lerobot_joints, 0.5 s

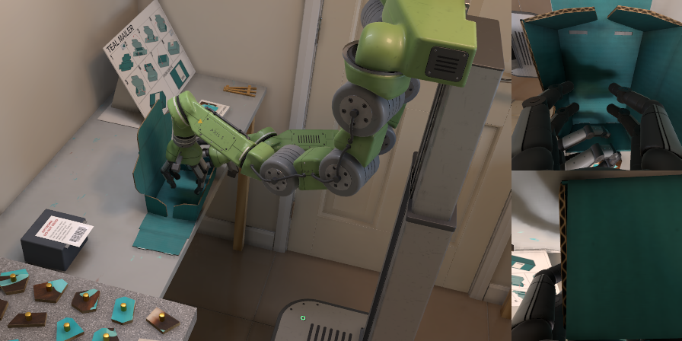R joints -21 -21 16 94 -27 -33 -42, 560 -87 56, 92 6 -39, -6 100 1, 5, tips 18 -19 146, 18 1 143, -18 -3 137, -18 -15 146. L joints -19 4 44 56 48 -125 -113, 524 19 54, 4 -9 -99, 100 5 3, 51, tips 18 25 146, 18 -42 149, -18 -36 148, -18 24 146. Torso joints 731. Base. Camera 63 1290 1135, 16 -78 -61, -96 -26 7
{"right_j1.pos": -21.0, "right_j2.pos": -20.6, "right_j3.pos": 16.5, "right_j4.pos": 94.0, "right_j5.pos": -27.2, "right_j6.pos": -32.8, "right_j7.pos": -41.7, "right_grip.pos": 4, "right_thumb_x.pos": 18.5, "right_thumb_y.pos": -19.2, "right_thumb_z.pos": 146.5, "right_index_x.pos": 18.4, "right_index_y.pos": 1.5, "right_index_z.pos": 143.4, "right_middle_x.pos": -18.4, "right_middle_y.pos": -3.0, "right_middle_z.pos": 137.2, "right_ring_x.pos": -18.4, "right_ring_y.pos": -14.8, "right_ring_z.pos": 146.0, "left_j1.pos": -19.5, "left_j2.pos": 3.7, "left_j3.pos": 44.4, "left_j4.pos": 55.9, "left_j5.pos": 48.3, "left_j6.pos": -124.9, "left_j7.pos": -112.9, "left_grip.pos": 40, "left_thumb_x.pos": 18.4, "left_thumb_y.pos": 24.5, "left_thumb_z.pos": 146.4, "left_index_x.pos": 18.4, "left_index_y.pos": -42.3, "left_index_z.pos": 149.2, "left_middle_x.pos": -18.4, "left_middle_y.pos": -35.8, "left_middle_z.pos": 148.1, "left_ring_x.pos": -18.4, "left_ring_y.pos": 24.3, "left_ring_z.pos": 146.5, "t1.pos": 731.1, "forward.pos": 0.0, "left.pos": 0.0, "turn_left.pos": 0.0}

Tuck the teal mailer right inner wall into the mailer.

{"right_j1.pos": -20.6, "right_j2.pos": -19.8, "right_j3.pos": 15.5, "right_j4.pos": 91.3, "right_j5.pos": -25.4, "right_j6.pos": -32.6, "right_j7.pos": -42.5, "right_grip.pos": 0, "right_thumb_x.pos": 18.5, "right_thumb_y.pos": -7.2, "right_thumb_z.pos": 142.0, "right_index_x.pos": 18.4, "right_index_y.pos": -6.9, "right_index_z.pos": 139.2, "right_middle_x.pos": -18.4, "right_middle_y.pos": -3.3, "right_middle_z.pos": 140.3, "right_ring_x.pos": -18.4, "right_ring_y.pos": -0.1, "right_ring_z.pos": 140.2, "left_j1.pos": -3.3, "left_j2.pos": -7.0, "left_j3.pos": 53.1, "left_j4.pos": 63.2, "left_j5.pos": 68.8, "left_j6.pos": -129.3, "left_j7.pos": -120.7, "left_grip.pos": 47, "left_thumb_x.pos": 18.4, "left_thumb_y.pos": 38.2, "left_thumb_z.pos": 146.4, "left_index_x.pos": 18.4, "left_index_y.pos": -37.6, "left_index_z.pos": 146.9, "left_middle_x.pos": -18.4, "left_middle_y.pos": -38.4, "left_middle_z.pos": 146.6, "left_ring_x.pos": -18.4, "left_ring_y.pos": 37.6, "left_ring_z.pos": 146.5, "t1.pos": 730.1, "forward.pos": 0.2, "left.pos": -0.1, "turn_left.pos": 0.0}
